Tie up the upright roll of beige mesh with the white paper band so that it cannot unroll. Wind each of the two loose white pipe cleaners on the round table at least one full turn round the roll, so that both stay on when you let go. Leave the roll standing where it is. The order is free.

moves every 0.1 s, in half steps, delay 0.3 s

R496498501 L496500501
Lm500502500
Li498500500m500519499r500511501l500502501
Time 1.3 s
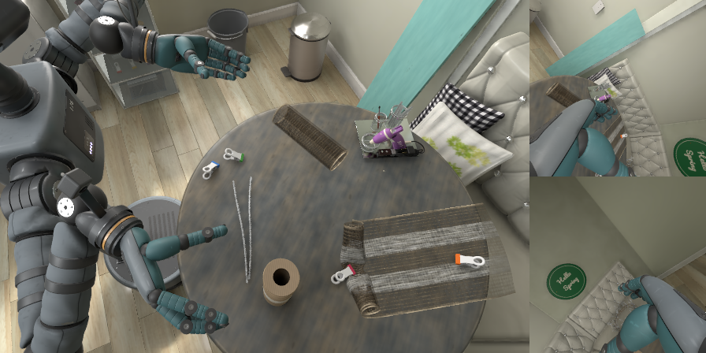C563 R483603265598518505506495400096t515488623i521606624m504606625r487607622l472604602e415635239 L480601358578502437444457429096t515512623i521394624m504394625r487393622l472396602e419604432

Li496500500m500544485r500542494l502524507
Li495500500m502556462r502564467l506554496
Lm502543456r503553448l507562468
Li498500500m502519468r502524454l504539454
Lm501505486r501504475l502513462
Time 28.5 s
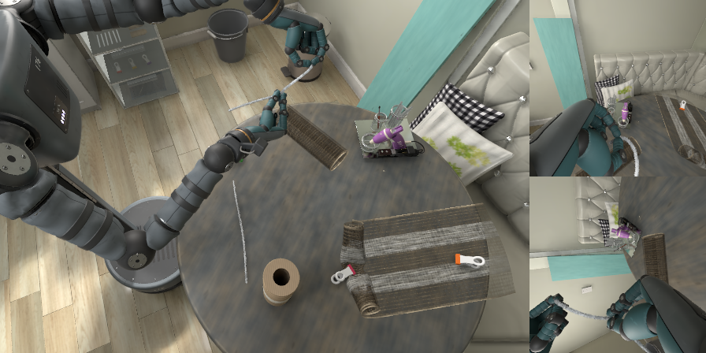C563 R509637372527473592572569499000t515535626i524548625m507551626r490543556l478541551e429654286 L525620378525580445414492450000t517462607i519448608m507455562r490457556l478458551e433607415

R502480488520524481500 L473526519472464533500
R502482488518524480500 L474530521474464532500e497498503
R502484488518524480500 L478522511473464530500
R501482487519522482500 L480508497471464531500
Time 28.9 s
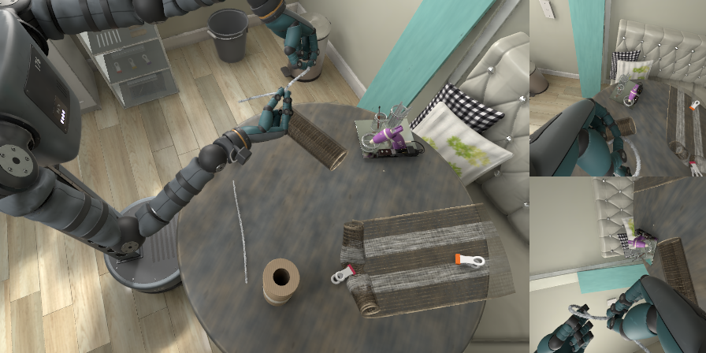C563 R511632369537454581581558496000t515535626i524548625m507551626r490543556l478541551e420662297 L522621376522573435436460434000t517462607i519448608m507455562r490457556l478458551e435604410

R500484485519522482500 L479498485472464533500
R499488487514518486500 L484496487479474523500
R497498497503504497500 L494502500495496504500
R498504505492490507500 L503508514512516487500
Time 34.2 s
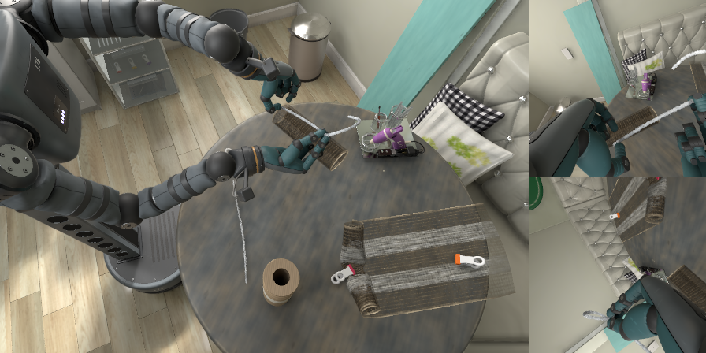C563 R529629337574448543563576484000t515535626i524548625m507551626r490543556l478541551e418662310 L510637364517596477427497432010t517471607i517435608m507457574r490459566l478461559e436608404

hold
hold
hold
hold
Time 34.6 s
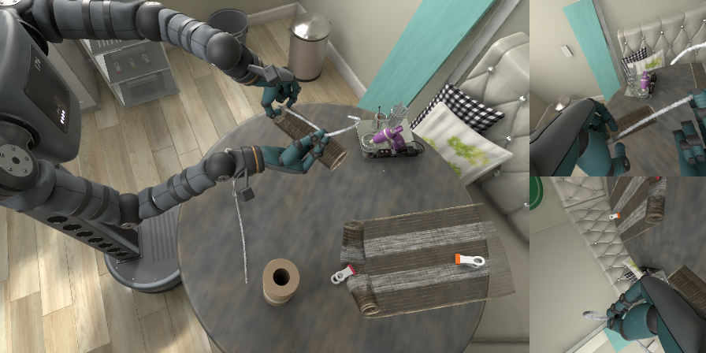C563 R529629337574448543563576484000t515535626i524548625m507551626r490543556l478541551e418662310 L510640363517596476428496431010t517471607i517435608m507457574r490459566l478461559e436609403

Lt500497500i500503500
Lt500495500i501506500
hold
Li501506500
Li500506500
Lt500499500i500506500
Lt500498500i501506499
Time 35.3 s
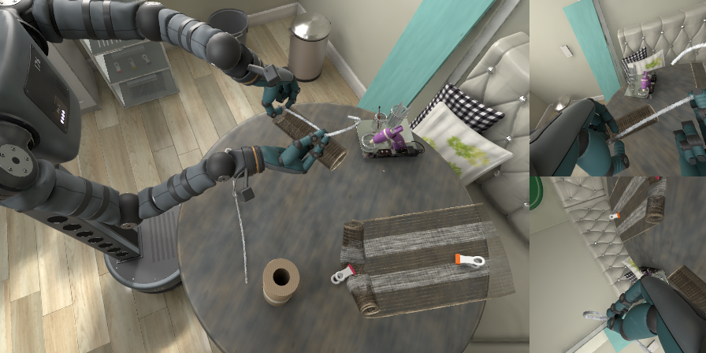C563 R529629337574448543563576484000t515535626i524548625m507551626r490543556l478541551e418662310 L510640363517596476428496431003t517467607i518440608m507457574r490459566l478461559e436610403

Lt500497500i501506499
Lt500496499i501505498
Li501506498
Lt500498498i500504497
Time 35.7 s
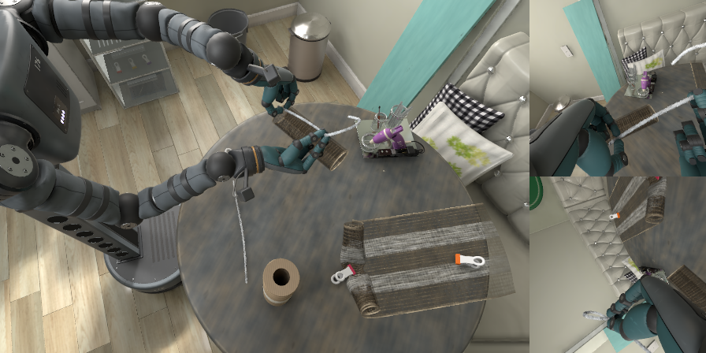C563 R529629337574448543563576484000t515535626i524548625m507551626r490543556l478541551e418662310 L510640364517596476428496431000t517465607i519447609m507457574r490459566l478461559e436609403

Lt501493496i502508495m500500498r500500498l501500498
Lt502488494i503512492m500500497r500500497
Lt501487493i502512491m500500497l501500497
Lm500500497r500500497
Lm500500497r500500497l501500498
Lm500500497l501500498
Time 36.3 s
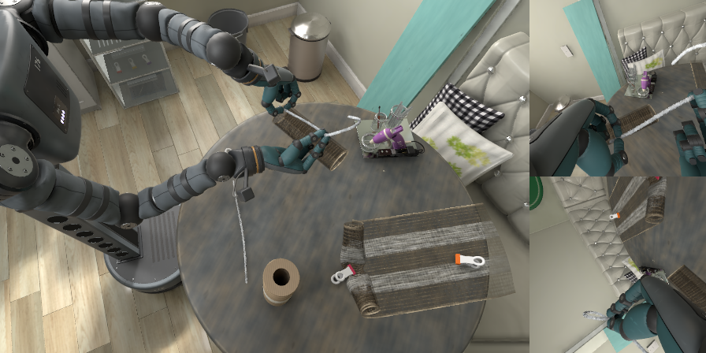C563 R529629337574448543563576484000t515535626i524548625m507551626r490543556l478541551e418662310 L510640364517596476428496431000t518464606i522449608m507457572r490459564l479461558e436609403

Lm500500497r500500497l500500498
Lm500500497l500500498
Lm500500497r500499497l500500498
Lm500500497l500499498
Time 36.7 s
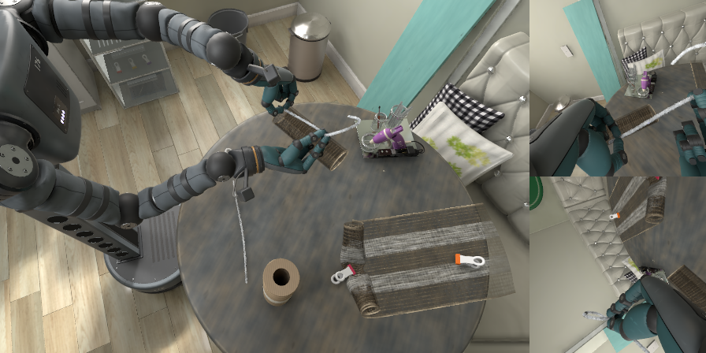C563 R529629337574448543563576484000t515535626i524548625m507551626r490543556l478541551e418662310 L510640364517596476428496431000t518464606i519449608m507457569r490460561l479461555e436609403

Lr500499498
Lm500499498l500499499
R497498503 L496500501502502499500r499499499l500499499
R496500506496492501500 L493502503507510497500m500499499r499499499
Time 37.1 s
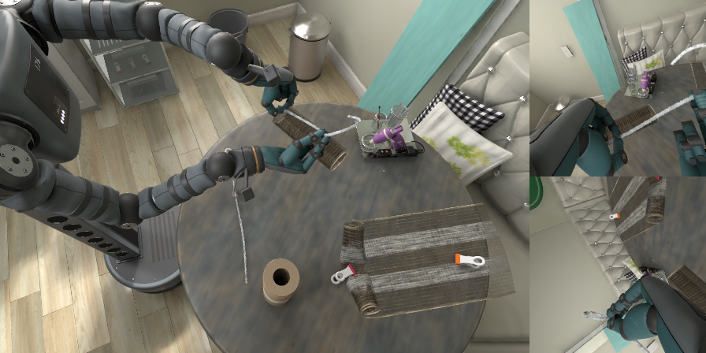C563 R529629337574448543563576484000t515535626i524548625m507551626r490543556l478541551e418662310 L510640363517596476428496431000t518464606i519449608m507457565r490459558l479460552e436609403

R494504511491486504500 L490506506514522492500l500499499e493504526
R493506514485480506500 L486510508523536487500r500499499e490504540
R491506516484474509500 L480512510528544484500
R489508515482470509500e531480432 L478512509530548484500
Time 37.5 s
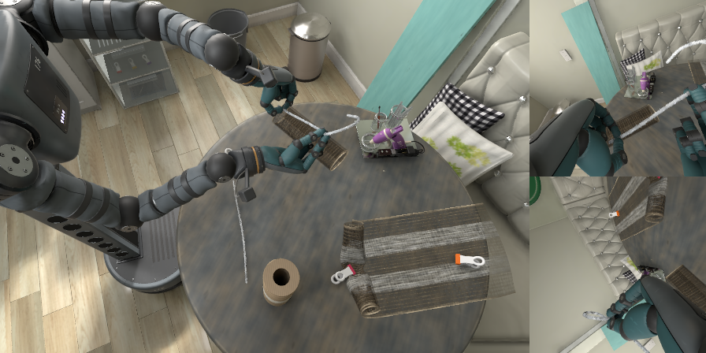C563 R529629338573450547563576484000t515535626i524548625m507551626r490543556l478541551e419662308 L510640364518596479424500435000t518464606i519449608m507456563r490458557l478459551e436610404

R487510516480470510500e528478446 L479512506531548486500
R487508516480470510500e529474448 L478512504531546486500
R486508514482470509500e531468447 L477512503528546484500
R485512512482472509500e529466450 L476512499528548484500
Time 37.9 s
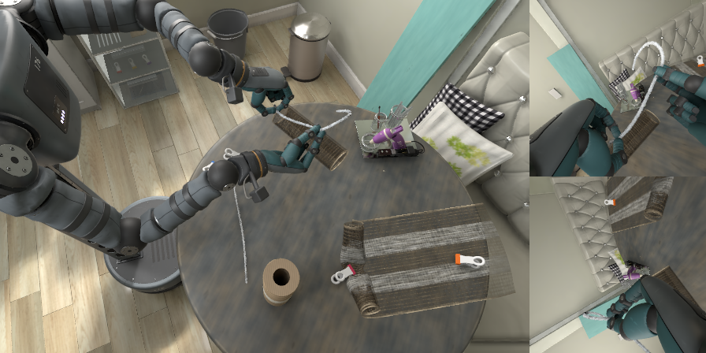C563 R527632342564462566560579487000t515535626i524548625m507551626r490543556l478541551e424659294 L506643366524597493408521466000t518464606i519449608m507455563r490457556l478458551e433611415

R485512512480472510500 L476512499530548484500
R483510511480470510500 L478512498530548484500
R482510509482470509500 L477510496530548484500
R481510507482472509500 L479508496530546484500
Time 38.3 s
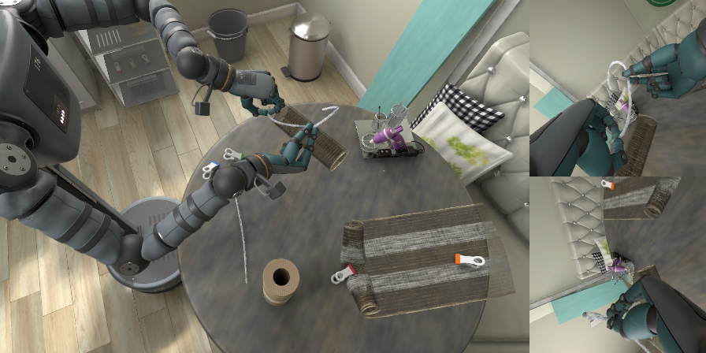C563 R524635346550477583557581488000t515535626i524548625m507551626r490543556l478541551e429653283 L502646366536593505407535507000t518464606i519449608m507455563r490457556l478458551e428612424

R481510507482472509500 L483506494529546486500
R481510506482470509500 L484504493529548486500e487476522
R481510506482470509500 L487504494530548484500e491472516
R480510504480472510500 L491500493530546484500
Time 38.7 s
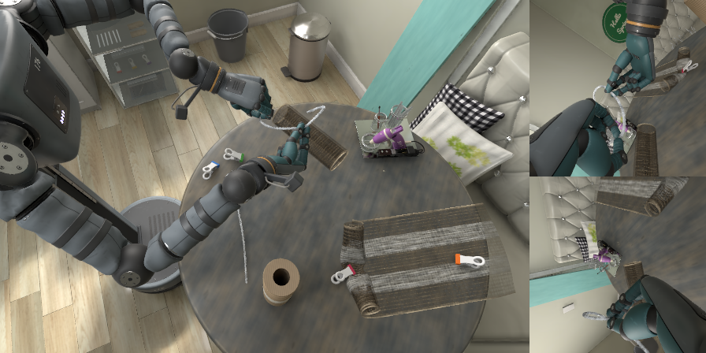C563 R520638348534490594554584489000t515535626i524548625m507551626r490543556l478541551e435646276 L499648366548587510419540543000t518464606i519449608m507455563r490457556l478458551e424612431

R479510502480472510500 L493498494528546484500
R480508499482472509500 L501494497530548484500
R480508499482470509500 L510492498531548486500
R480508499482470509500 L523486504531548486500
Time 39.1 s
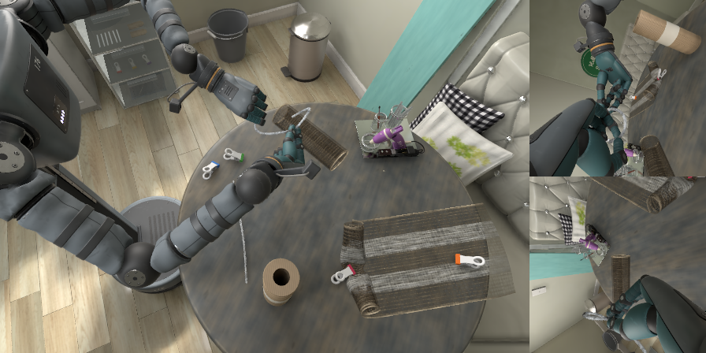C563 R515642349510508599549586488000t515535626i524548625m507551626r490543556l478541551e440640275 L497648364563577509450532580000t518464606i519449608m507455563r490457556l478458551e421606436

R480508497482472509500 L533480513530548484500
R479508496480472508500 L525480509528548484500
R480508493480472508500 L510486498528548484500
R479506491482472509500 L497494486530546484500
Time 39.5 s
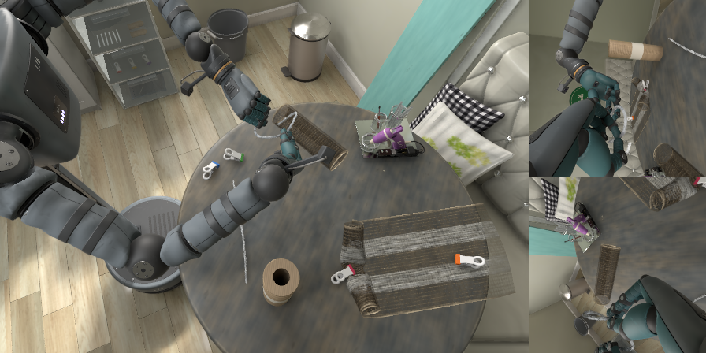C563 R511644348486521597546588487000t515536626i524548625m507551626r490543556l478541551e446634277 L502646364574567501486514598000t518464606i519449608m507455563r490457556l478458551e422592434

R480506493484474509500 L489498483529542486500
R488502498 L493498492
R497498503500500500500 L500498506498498501500
R505496507509514494500 L506500519484476509500
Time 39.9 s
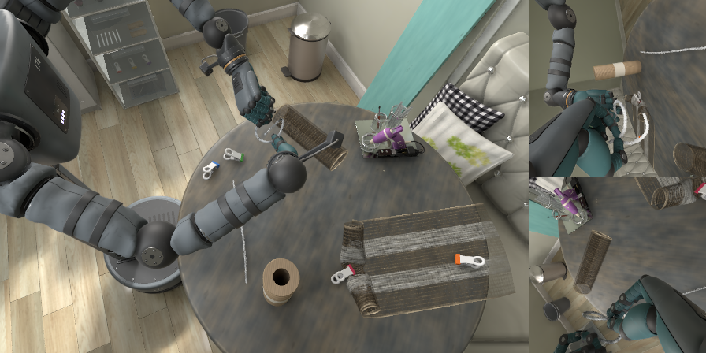C563 R507646346467531589543589485000t515536626i524548625m507551626r490543556l478541551e451628281 L505643363579560489518494598000t518464606i519449608m507455563r490457556l478458551e425577423

R510494509514524492500 L511500528474460515500
R510492509516526491500 L510498526473460513500
R509492507514522492500 L509498522478466511500
R508492503510516494500 L506498515482472509500
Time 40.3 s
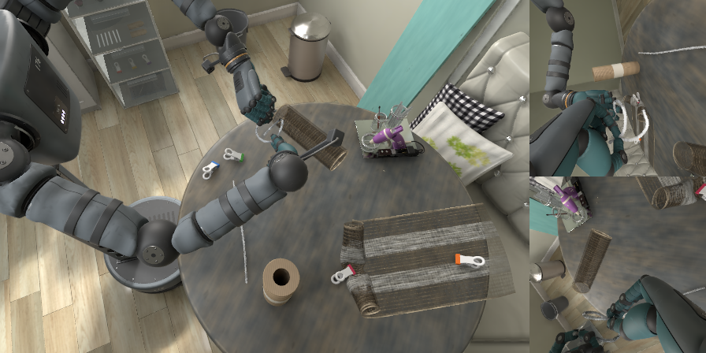C563 R507647347468531589543589485000t515536626i524548625m507551626r490543556l478541551e451627282 L506643364579561490516495599000t518464606i519449608m507455563r490457556l478458551e425576422

R505494502507512497500 L504498511487480505500
R501498502504506499500
L497500503498498501500
hold
